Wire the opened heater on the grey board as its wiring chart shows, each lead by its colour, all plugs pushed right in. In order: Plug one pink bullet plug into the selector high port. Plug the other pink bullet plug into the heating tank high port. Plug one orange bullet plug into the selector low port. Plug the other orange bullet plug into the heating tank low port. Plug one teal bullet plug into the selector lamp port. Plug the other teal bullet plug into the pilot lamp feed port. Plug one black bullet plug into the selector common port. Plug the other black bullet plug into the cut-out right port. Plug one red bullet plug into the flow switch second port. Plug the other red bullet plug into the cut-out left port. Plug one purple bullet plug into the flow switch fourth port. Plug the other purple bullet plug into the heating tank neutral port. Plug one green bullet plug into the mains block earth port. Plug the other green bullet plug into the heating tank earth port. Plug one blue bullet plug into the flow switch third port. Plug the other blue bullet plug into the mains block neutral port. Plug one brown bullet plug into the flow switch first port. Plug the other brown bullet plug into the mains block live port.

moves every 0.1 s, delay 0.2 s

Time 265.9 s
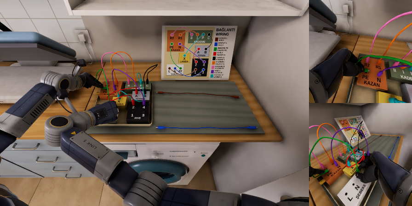C548 R452616347490569571594484530001t516534624i516556626m507545562r490543556l478542551e496605262 L431620385555579527547497412000t514459625i517449625m507455563r490457556l478458551e387589274 E500548

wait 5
R501500499t502513496i502489496
R501502498500499499500t502512497i502490497
R501504498t501511497i501491497
R501504499t502510497
R502505499i501491497
R502505499i501492497
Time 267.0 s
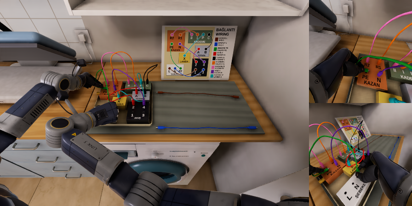C548 R452618347490569571594483530002t516534624i516557626m507545562r490543556l478542551e496605261 L431620385555579527547497412000t514459625i517449625m507455563r490457556l478458551e387589274 E500548

R501504499t501509497
R501505499t500510497i501490497
Rt500511496i502488496
Rt499513496i502486495
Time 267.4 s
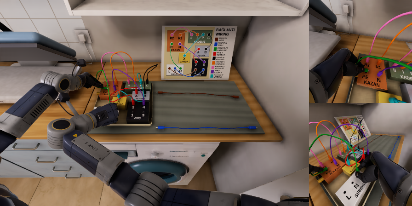C548 R452619347490569572594483530001t518535624i516557626m507545562r490543556l478542551e497606262 L431620385555579527547497412000t514459625i517449625m507455563r490457556l478458551e387589274 E500548

Rt499514495i503485494
Rt499515495i503483494
Rt499516494i503483493
hold
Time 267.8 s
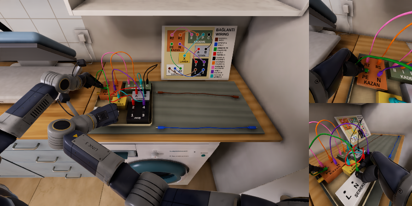C548 R452620347490569572594483530000t518535624i516557626m507545562r490543556l478542551e497606262 L431620385555579527547497412000t514459625i517449625m507455563r490457556l478458551e387589274 E500548

hold
R501501499t500519493i504480492m500500501
Rt501527488i506472486
R502505500t501528487i506471485
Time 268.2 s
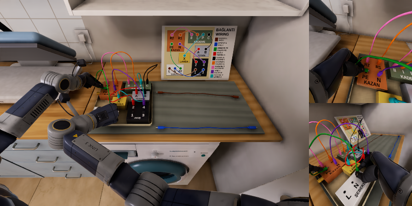C548 R452620347490569572594483530000t518536624i516556626m507545562r490543556l478542551e497606262 L431620385555579527547497412000t514459625i517449625m507455563r490457556l478458551e387589274 E500548

R502509500t500529487i506470485
R502513499
R502514500
R502513500
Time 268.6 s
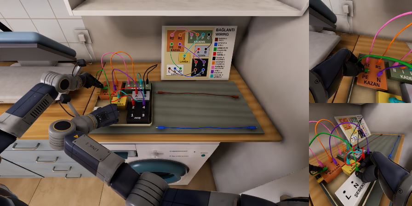C548 R452621347489568572594483530000t519537623i516556626m507545563r490543556l478542551e497606262 L431620385555579527547497412000t514459625i517449625m507455563r490457556l478458551e387589275 E500548

R502512501t495525488i506469484
hold
R502504503t498517492i505478488
R502500503t497512495i503483492r500500501l500499501
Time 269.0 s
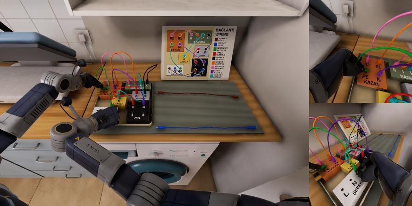C548 R452623347489569572594483530000t521543621i517551624m507545563r490543556l478542551e497607262 L431620386555579527547498412000t514459625i517449625m507455563r490457556l478458551e387589275 E500548

R501495503t495499501i500497499m499499510r500497510l501497508
R501494503m500499509r500498508l501497507
Rt496501500i501496498m500499507
Rt496499502i500500501m500500504r500500503l500500503
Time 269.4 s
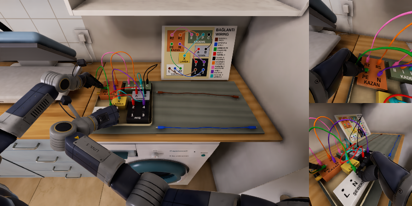C548 R453622347490569571594483530000t519541622i517552625m506544568r490541561l479540555e497606262 L431620386555579527547497412000t514459625i517449625m507455563r490457556l478458551e387589275 E500548

Rt496500502i500499501
Rt497501501
Rt499504499i501495499
Rt501517494i503482493m500500498r500500498l500500499
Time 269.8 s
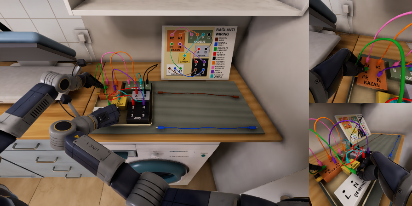C548 R453622347490569571594483530000t516539625i516553626m506544574r490540566l479539559e497606262 L431620385555579527547497412000t514459625i517449625m507455563r490457556l478458551e387589274 E500548

Rt502523490i505476489m500500497r500500497l501500497
Rt502519492i503480491r500500498l501500498
Rt500507496i500493496m500499500l501500500
Rt501491499i499511501m500500502r500500502l500500502
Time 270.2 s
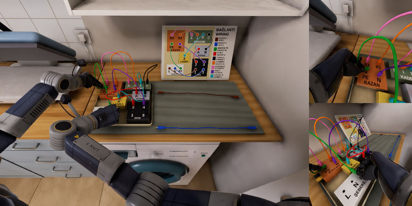C548 R453622347490569571594483530000t515541624i518550625m506544572r490540564l479539558e497606261 L431620385555579527547497412000t514459625i517449625m507455563r490457556l478458551e387589274 E500548

Rt500485500i498517501m500500503
Rr500500502
Ri499509500l500500501
Rt500497500
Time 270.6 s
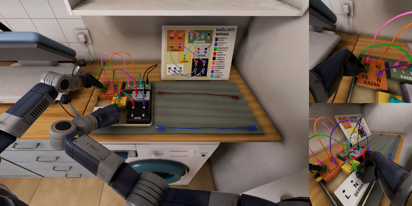C548 R453622347490569571594483530005t515532624i516562626m506543574r490540565l479539559e497606261 L431620385555579527547497412000t514459625i517449625m507455563r490457556l478458551e387589274 E500548

hold
Rt500501500
hold
hold
